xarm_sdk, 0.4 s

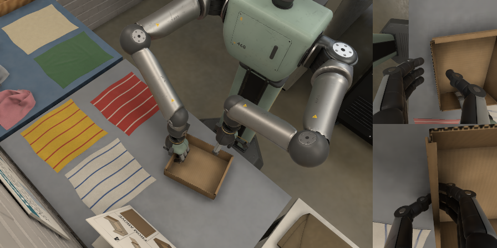R 462 -67 21, -1 2 -100, -22 98 2, 3, tips 0 -10 142, 23 11 145, 0 11 145, -23 11 145. L 339 72 83, 5 0 -100, 100 0 5, 45, tips 0 32 145, 23 -30 147, 0 -30 147, -23 -30 147. Base. Camera 917 223 1202, -44 -25 -86, -61 78 8
right.set_servo_cartesian([461.6, -67.0, 21.4, 178.8, -0.1, -167.4])
right.set_gripper_position(22)
right.move_thumb(0.0, -10.0, 142.0)
right.move_index(23.0, 11.4, 144.8)
right.move_middle(0.0, 10.9, 144.8)
right.move_ring(-23.0, 10.6, 144.9)
left.set_servo_cartesian([338.8, 71.7, 83.3, 177.3, -0.2, 90.1])
left.set_gripper_position(302)
left.move_thumb(0.0, 32.1, 144.8)
left.move_index(23.0, -30.5, 147.0)
left.move_middle(0.0, -30.3, 146.6)
left.move_ring(-23.0, -30.2, 146.8)
base.move(0.0, 0.0, 0.0)

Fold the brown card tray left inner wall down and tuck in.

right.set_servo_cartesian([461.4, -66.5, 16.1, 178.8, 0.0, -167.3])
right.set_gripper_position(0)
right.move_thumb(0.0, 10.1, 132.0)
right.move_index(23.0, -1.1, 139.8)
right.move_middle(0.0, -1.9, 139.0)
right.move_ring(-23.0, -1.2, 139.1)
left.set_servo_cartesian([339.2, 71.4, 115.2, 177.4, -0.3, 90.1])
left.set_gripper_position(305)
left.move_thumb(0.0, 32.0, 144.5)
left.move_index(23.0, -31.2, 146.9)
left.move_middle(0.0, -30.9, 146.3)
left.move_ring(-23.0, -30.1, 147.0)
